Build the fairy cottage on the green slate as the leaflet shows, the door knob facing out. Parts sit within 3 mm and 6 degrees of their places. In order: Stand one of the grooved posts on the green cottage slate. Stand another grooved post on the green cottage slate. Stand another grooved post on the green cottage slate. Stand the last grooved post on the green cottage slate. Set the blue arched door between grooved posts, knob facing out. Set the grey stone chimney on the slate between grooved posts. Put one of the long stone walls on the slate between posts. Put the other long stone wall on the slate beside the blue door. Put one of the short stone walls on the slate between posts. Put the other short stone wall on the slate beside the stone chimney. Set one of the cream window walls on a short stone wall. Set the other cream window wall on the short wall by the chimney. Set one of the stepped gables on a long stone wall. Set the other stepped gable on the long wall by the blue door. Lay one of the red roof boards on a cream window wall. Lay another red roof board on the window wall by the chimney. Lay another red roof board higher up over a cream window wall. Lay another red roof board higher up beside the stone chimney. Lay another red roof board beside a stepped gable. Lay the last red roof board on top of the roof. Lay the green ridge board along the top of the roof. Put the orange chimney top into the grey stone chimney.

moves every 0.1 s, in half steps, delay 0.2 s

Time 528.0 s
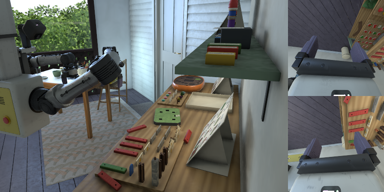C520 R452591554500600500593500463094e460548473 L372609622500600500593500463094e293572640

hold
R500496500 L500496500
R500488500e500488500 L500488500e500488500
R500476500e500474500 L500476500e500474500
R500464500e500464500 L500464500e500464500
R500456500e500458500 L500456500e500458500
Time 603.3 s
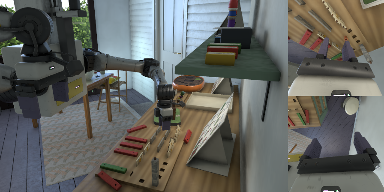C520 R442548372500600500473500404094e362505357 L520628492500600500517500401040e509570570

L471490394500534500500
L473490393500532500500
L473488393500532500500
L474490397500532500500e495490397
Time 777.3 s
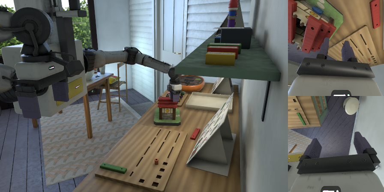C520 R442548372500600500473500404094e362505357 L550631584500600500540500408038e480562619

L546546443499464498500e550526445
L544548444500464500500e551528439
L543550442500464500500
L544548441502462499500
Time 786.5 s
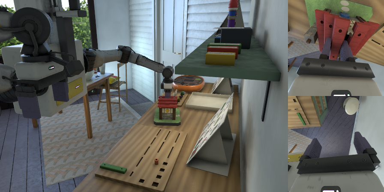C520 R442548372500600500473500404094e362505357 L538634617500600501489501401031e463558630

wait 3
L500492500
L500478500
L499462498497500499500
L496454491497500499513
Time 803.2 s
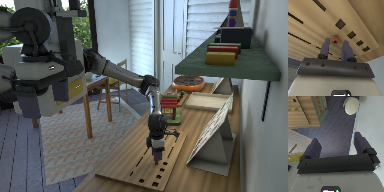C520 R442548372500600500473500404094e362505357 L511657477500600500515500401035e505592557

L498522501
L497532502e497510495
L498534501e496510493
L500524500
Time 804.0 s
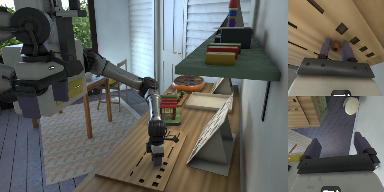C520 R442548372500600500473500404094e362505357 L511665477500600500515500401035e503595555

L500498500500500500465
hold
hold
hold
hold
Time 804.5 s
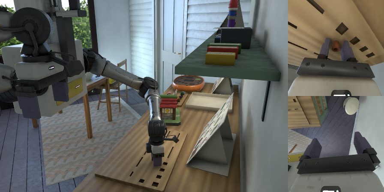C520 R442548372500600500473500404094e362505357 L511665477500600500515500401035e503595555

hold
hold
hold
hold
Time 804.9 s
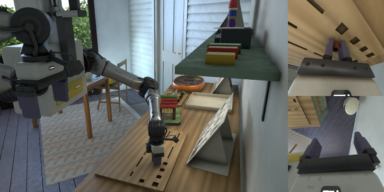C520 R442548372500600500473500404094e362505357 L511665477500600500515500401019e503595555

hold
L500490500
L501478502
L502462511
L503452522
L508460548501502502500
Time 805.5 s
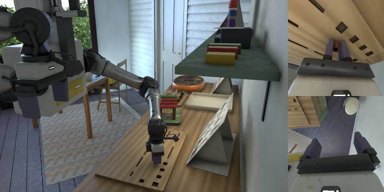C520 R442548372500600500473500404094e362505357 L511660478501600500515500401019e504593557

L513470573501504502500e499470570
L517474593500504500500e493466587
L520474600500504500500e486464594
L520474605501506502500
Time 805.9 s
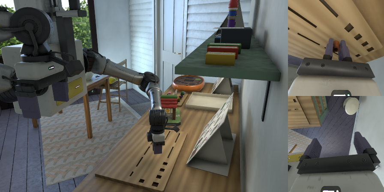C520 R442548372500600500473500404094e362505357 L514652493501600500513500401019e504587572

L519472606501506502500
L519470606500504500500
L520472605500504500500
L519472603500504500500
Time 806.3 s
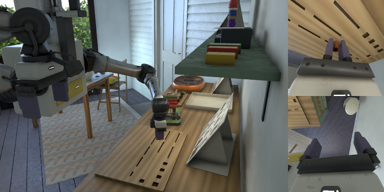C520 R442548372500600500473500404094e362505357 L517647513500600500510500400019e498579593

L519472603500504500500e456460574
L519472603500506500500e452458571
L520472605e451462562
L519472606501504502500
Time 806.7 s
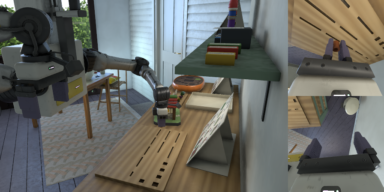C520 R442548372500600500473500404094e362505357 L522640539500600499505499400019e487570610

L519472606501506502500
L519472603
L519472603502504499500
L520472605500506500500
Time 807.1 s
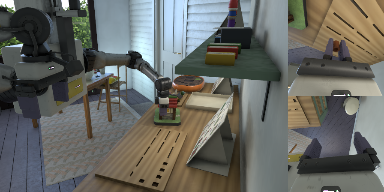C520 R442548372500600500473500404094e362505357 L526634559500600500502500400019e476564622

L520472605500504500500
L520472605500504500500
L519472606502504499500
L519472603502504499500
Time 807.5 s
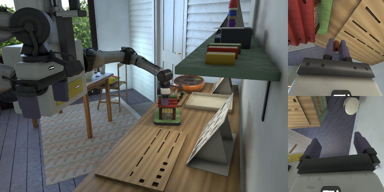C520 R442548372500600500473500404094e362505357 L531627585500600499498499400019e465559629

L518476599500504500500
L518484599500506500500
L518494601
L517500604502504499500
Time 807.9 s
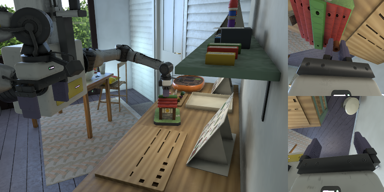C520 R442548372500600500473500404094e362505357 L534622605500600499495499400019e459556632

L519502603502504499500
L516510588500504500500
L513522566500504500500
L509528538502502499500
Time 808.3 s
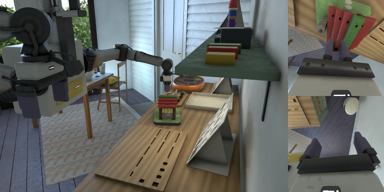C520 R442548372500600500473500404094e362505357 L538622627500600499492499400019e460557632

L505526514
L501518504
L500510500
hold
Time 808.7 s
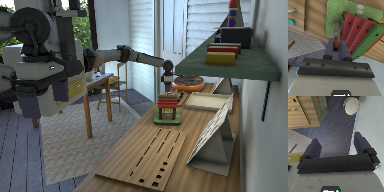C520 R442548372500600500473500404094e362505357 L540628634500600500490500400019e461558631

hold
L500500500
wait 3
L502504499
L502508499
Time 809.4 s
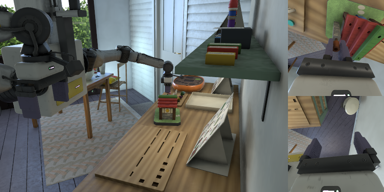C520 R442548372500600500473500404094e362505357 L540628634500600500490500400019e462558631

L501510497
L499510498
L500510500
L500508500
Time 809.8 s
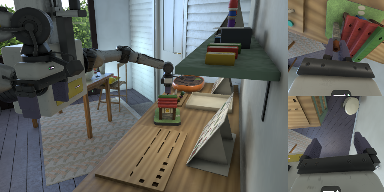C520 R442548372500600500473500404094e362505357 L540630634500600500491500400019e462559630

L500508500
L500510500
L502508499
L502504499
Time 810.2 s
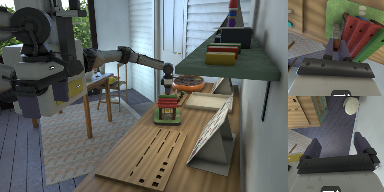C520 R442548372500600500473500404094e362505357 L540632634500600500491500400019e463560630

L500502500
hold
hold
L500500500500500500528
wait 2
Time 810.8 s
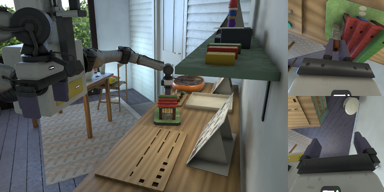C520 R442548372500600500473500404094e362505357 L540633634500600500490500400019e463560630

hold
hold
hold
hold
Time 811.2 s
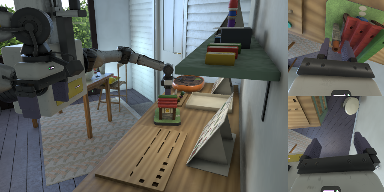C520 R442548372500600500473500404094e362505357 L540633634500600500490500400047e463560630

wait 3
L500492500
L500478500
L501460502
L500446500
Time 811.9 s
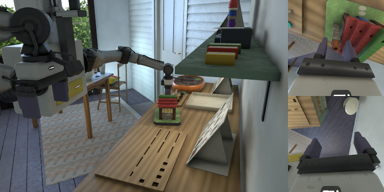C520 R442548372500600500473500404094e362505357 L540631634500600500491500400047e462559630

L493432493
L483422485500500500540
L463430467500500500540
L449444450500500500540
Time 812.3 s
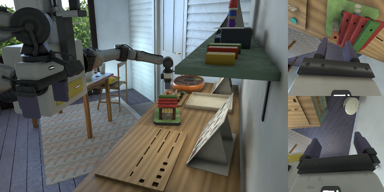C520 R442548372500600500473500404094e362505357 L537614632501600500491500400047e458555633

L444456446499500503540
L453464452498500501533e460490515
L466474465e471496510
L475484478e485498506
